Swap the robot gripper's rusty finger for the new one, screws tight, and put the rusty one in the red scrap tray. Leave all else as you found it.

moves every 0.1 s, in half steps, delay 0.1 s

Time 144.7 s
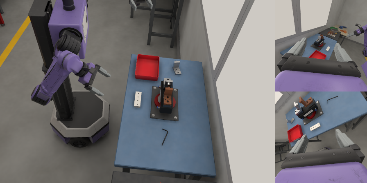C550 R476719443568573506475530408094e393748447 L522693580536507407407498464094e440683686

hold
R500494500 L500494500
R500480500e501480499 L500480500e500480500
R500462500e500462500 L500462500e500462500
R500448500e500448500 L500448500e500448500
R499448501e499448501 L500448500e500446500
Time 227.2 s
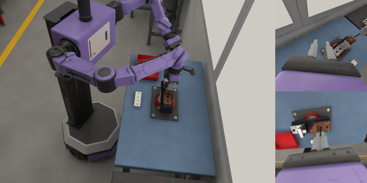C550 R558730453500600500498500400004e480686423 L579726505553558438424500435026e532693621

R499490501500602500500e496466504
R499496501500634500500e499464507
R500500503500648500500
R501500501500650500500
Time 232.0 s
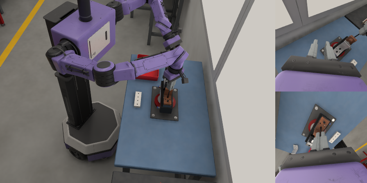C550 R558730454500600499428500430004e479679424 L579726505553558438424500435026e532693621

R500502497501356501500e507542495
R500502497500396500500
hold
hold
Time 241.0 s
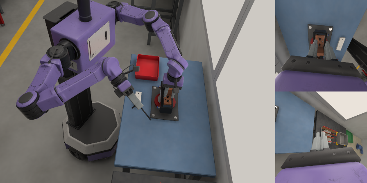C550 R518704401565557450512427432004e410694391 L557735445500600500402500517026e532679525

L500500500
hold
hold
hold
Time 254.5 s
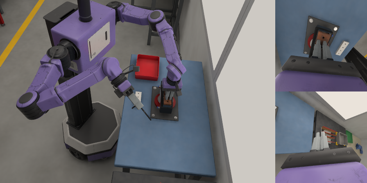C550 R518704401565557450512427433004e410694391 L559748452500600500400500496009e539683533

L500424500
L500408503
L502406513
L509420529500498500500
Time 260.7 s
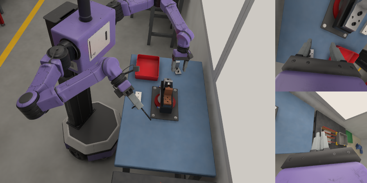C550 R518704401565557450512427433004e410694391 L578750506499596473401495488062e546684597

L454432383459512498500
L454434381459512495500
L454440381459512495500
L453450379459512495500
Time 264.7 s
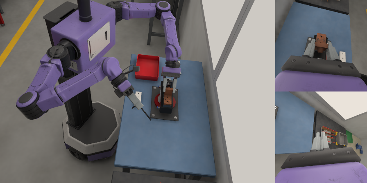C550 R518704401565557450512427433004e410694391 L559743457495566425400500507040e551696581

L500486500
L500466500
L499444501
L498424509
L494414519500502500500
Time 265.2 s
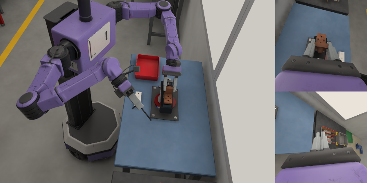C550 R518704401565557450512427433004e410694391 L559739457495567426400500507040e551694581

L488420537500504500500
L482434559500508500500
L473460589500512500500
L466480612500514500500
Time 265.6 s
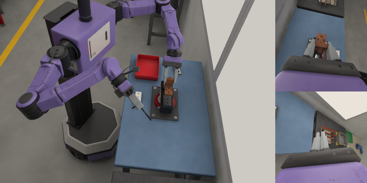C550 R518704401565557450512427433004e410694391 L557726462493567426400500509040e550689586

L463500625500516500500
L460514628499516501500
L461530627499516501500
L461542624500516500500
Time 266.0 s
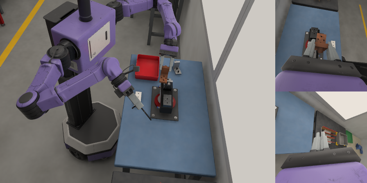C550 R518704401565557450512427433004e410694391 L552724482487567427401500517040e544691604

L461554621500516500500
L462562619500516500500
L461568618499516501500
L464568618499516501500
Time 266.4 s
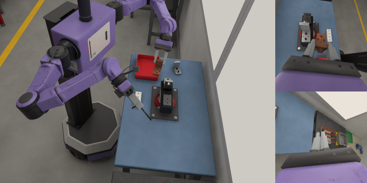C550 R518704401565557450512427433004e410694391 L546733502481567429403500526040e532695622

L462568617499514501500
L463566615499514501500
L464560605499514501500
L469554594499512501500
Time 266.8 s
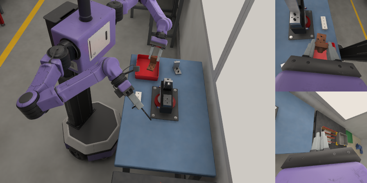C550 R518704401565557450512427433004e410694391 L541743519476567430406500533040e516698635

L477540571499510501500
L483528549
L490516526500504500500
hold
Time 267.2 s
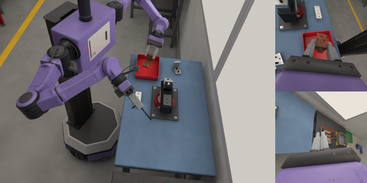C550 R518704401565557450512427433004e410694391 L536752535470566431408500539040e504698640

hold
L499498501
hold
hold
L500512500
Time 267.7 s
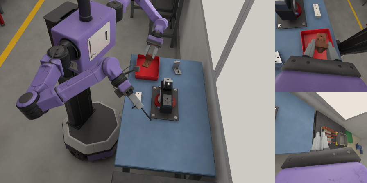C550 R518704401565557450512427433004e410694391 L535753536470566432408500540040e503698640

L500528500
L500552500
L499564501
L499564501
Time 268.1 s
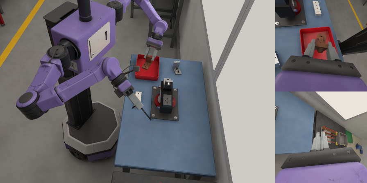C550 R518704401565557450512427433004e410694391 L535759536470566431408500540040e504699640

L499552501
L499536501
L500522500
hold
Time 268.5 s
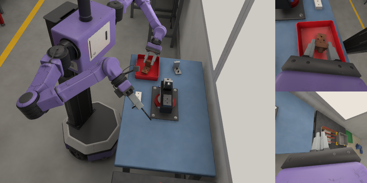C550 R518704401565557450512427433004e410694391 L535768537470566432408500540040e508699638

hold
hold
L499500501500500500520
hold
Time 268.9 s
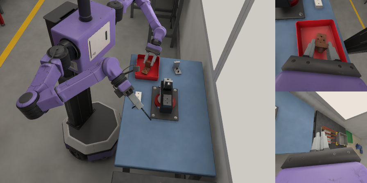C550 R518704401565557450512427433004e410694391 L535769536470566432408500540042e508699638

hold
hold
L500498500
L500490500
L500478500
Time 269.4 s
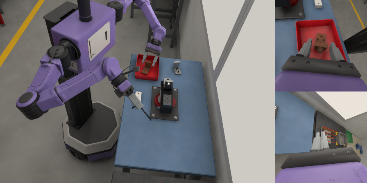C550 R518704401565557450512427433004e410694391 L535769537470566432408500540060e508699638

L500458500e489492506
L503438500e482490508
L510424501500496500500e479490508
L526420502501490501506
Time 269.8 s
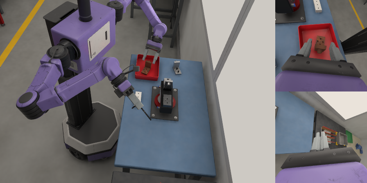C550 R518704401565557450512427433004e410694391 L535761537470567432408500540060e506698639

L551430503503480500500
L578446506503470500500
L607466510503460500500
L625480511501454499500
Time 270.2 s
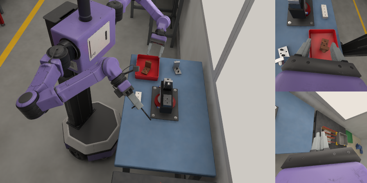C550 R518704401565557450512427433004e410694391 L545750537479568429404500528066e504698640

L638490511499448499500
L642492513496448499500
L634500513494450500500
L618510512493454499500
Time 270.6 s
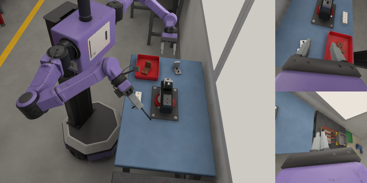C550 R518704401565557450512427433004e410694391 L567748539500567426400500500066e508698639

L594526509494464497500
L568538508496474499500
L540544504497484500500
L519544503499492499500
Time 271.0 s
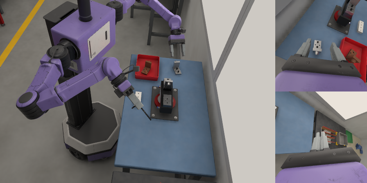C550 R518704401565557450512427433004e410694391 L583752541515565425402499480066e513699636

L504534501
L501524501
hold
hold
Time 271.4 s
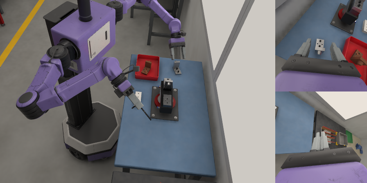C550 R518704401565557450512427433004e410694391 L584757541517564425402500478066e514699635

hold
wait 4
L497506500
L497516500
L496530499
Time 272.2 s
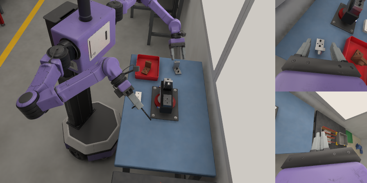C550 R518704401565557450512427433004e410694391 L584758541517564425402500478066e515699635

L499540499
L499546499
L500548500
L500540500
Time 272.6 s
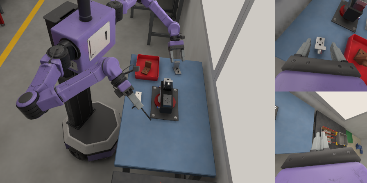C550 R518704401565557450512427433004e410694391 L584764541517564425402500478066e516699634

L499530501
L499518501
hold
hold
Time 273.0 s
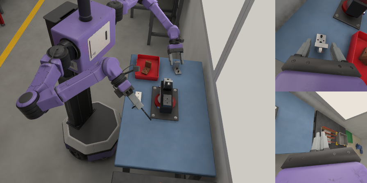C550 R518704401565557450512427433004e410694391 L584769541517564425402500478066e518700633

hold
L500500500500500500460
L500500500500500500460
L500500500500500500460
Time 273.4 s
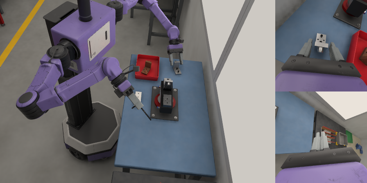C550 R518704401565557450512427433004e410694391 L584770541517564425402500478043e518700633

L500500500500500500490
L500500500500500500490
L500500500500500500490
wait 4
L500490500
L499480499
L497460492
L495444482500502500500
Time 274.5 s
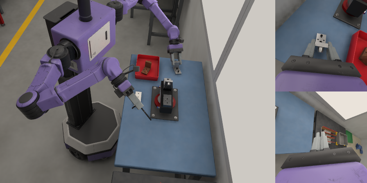C550 R518704401565557450512427433004e410694391 L584769541517565425402500478040e518700633

L490428467
L485420451499506499500
L478420432499508499500
L475422418499510499500
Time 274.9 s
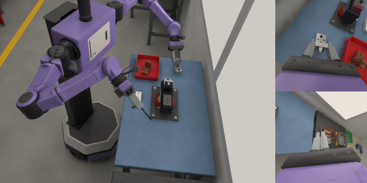C550 R518704401565557450512427433004e410694391 L582759536516565426402500479040e517699634

L471424409499510499500
L471426407497510500500
L471426407497510500500e548492465
L470428408497510500500e550492459
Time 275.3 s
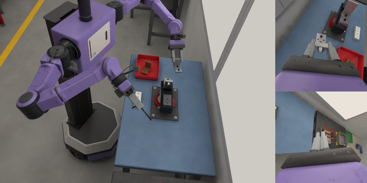C550 R518704401565557450512427433004e410694391 L578746522512565425401500485040e523698630

L471426409499508499500e551488455
L471426409499508499500e551486449
L471428407499510499500
L470434405499510501500
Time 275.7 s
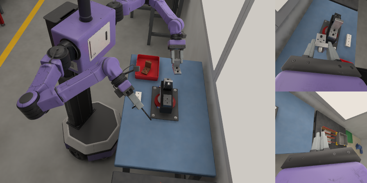C550 R518704401565557450512427433004e410694391 L574734506508565424400500490040e531696622

L469442402497510500500
L468454398497510500500
L466468394499512499500
L466480391499512499500
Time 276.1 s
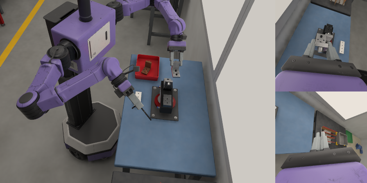C550 R518704401565557450512427433004e410694391 L569725489503564423400499496040e540692611

L466494391499512499500
L468506393499510499500
L469522402500510500500
L473536416499508501500
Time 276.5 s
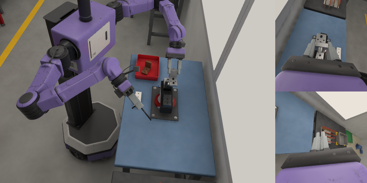C550 R518704401565557450512427433004e410694391 L563723470497564423400500503040e548689595

L480552439497506500500
L487560461499504499500
L493558481499502499500
L497548494
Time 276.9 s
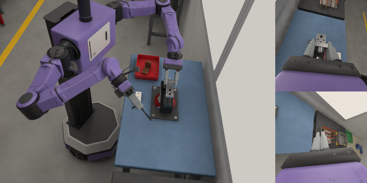C550 R518704401565557450512427433004e410694391 L559731458494564424400500507040e551691583

L499534501
L500520503
hold
hold
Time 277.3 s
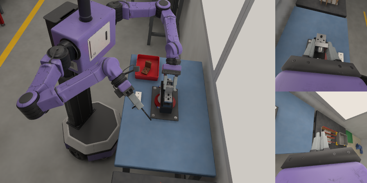C550 R518704401565557450512427433004e410694391 L559738457494564424400500508040e551694582

L499498501
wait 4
L499496501
hold
hold
L499498501
L499502501
L499508501
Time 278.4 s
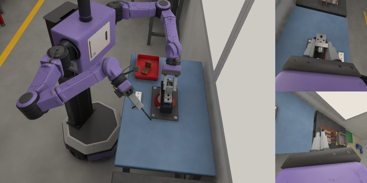C550 R518704401565557450512427433004e410694391 L559739457494564424400500508040e551694582

L499512501
L499514501
L499512501
L499510501
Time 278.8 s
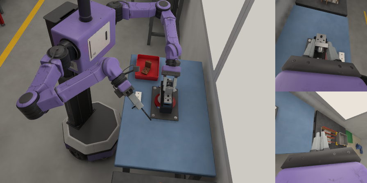C550 R518704401565557450512427433004e410694391 L559741457494564424400500508040e551695582

L499506501
hold
hold
hold
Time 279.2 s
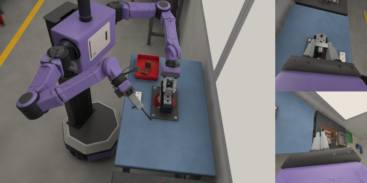C550 R518704401565557450512427433004e410694391 L559742457494564423400500508040e551696582

R508502510503500506500 L500500500500502500520
R517504520508500510500 L500498500
R535508539514500521500 L499492501
R554512557520498529500 L500480503
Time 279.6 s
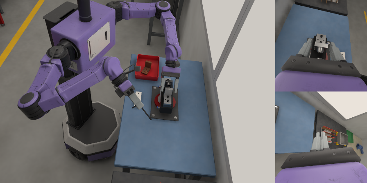C550 R519704402564559451514429431004e413694391 L559742457494564424400500509060e551696582

R573516577527498538500e648476512 L503462506500498500500
R584518592532498545500e661468527 L505448512501494501500
R587518603534496549500e662462544 L511438529504482501500
R588516606535496551500e655456561 L520440550506472500500
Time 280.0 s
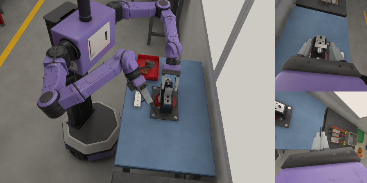C550 R530707413550577461527444422004e434690392 L559737458494564424400500507060e551694583

R588516606537496549500e647460576 L529454578508456500500e479462565
R586514605538496548500e639466591 L538468599508444500500e473470581
R582518601535496545500e625476600 L544480615506434497500e468482589
R576524592533496541500e609486603 L549486622501430496500
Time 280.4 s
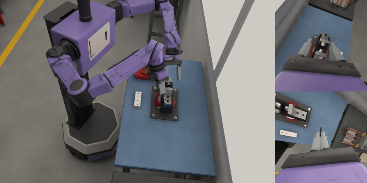C550 R545710431524595481542472414004e461683404 L563729469511567427401500485060e548687593

R560536573527496533500e585500590 L549488625495428493500
R544544553520498523500e563516570 L547488624490430493500
R526550528512498514500 L543486614488436492500
R512548514 L536486600485444492500
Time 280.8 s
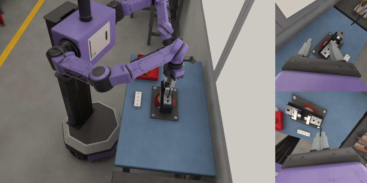C550 R556715445503600497547496412004e477682421 L572726490541565436415502447060e541687608

R504538501 L527490575488458492500
R501524499 L518494551491472495500
L511498526496484496500
hold
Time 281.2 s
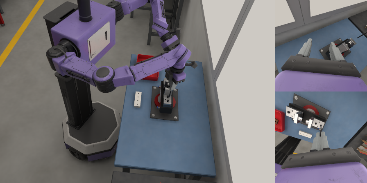C550 R558722446500600500547500412004e479686422 L577724504560558445432500426060e535690618

L502502504
hold
hold
hold
hold
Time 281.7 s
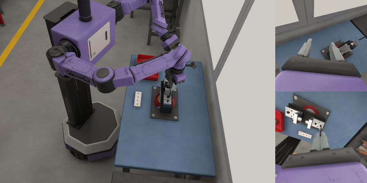C550 R558723446500600500548500412004e479686422 L577724506562557446435500424060e534690619

hold
L501500499
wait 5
L500500500
hold
hold
R499506501500494500500
R497514500500486500500
R497526500500476500500
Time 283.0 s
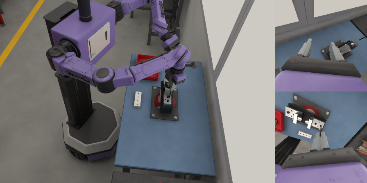C550 R558723446500600500548500412004e479686422 L578724506562557446435500424060e534690618

R497532500500470500500
R497532500500476500500
R497526500500484500500
R500518500
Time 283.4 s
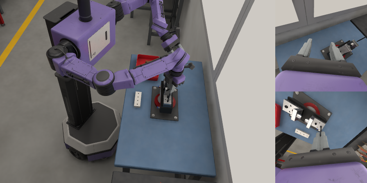C550 R557728446500600500560500420004e479690421 L578724506562557446435500424060e534690618

R500512500500502500500
R499508501500534500500
R499506501500562500500e499490499
R497502500501558501500
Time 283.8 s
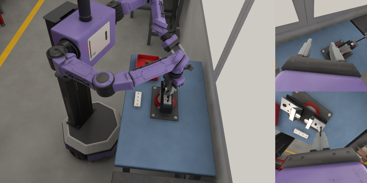C550 R557730446501600500559500419005e479691421 L578724506562557446435500424060e534690618

R500502500501534501500
hold
hold
hold
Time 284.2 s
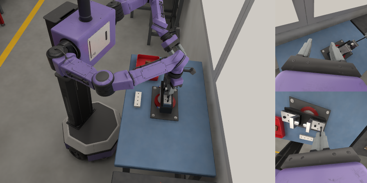C550 R557730446500600500537500407004e478689420 L578724506562557446435500424060e534690618

R499502501500548500500
R499502501500594500500e496478499
R499502501500632500500
R500502503501640501500e494466503
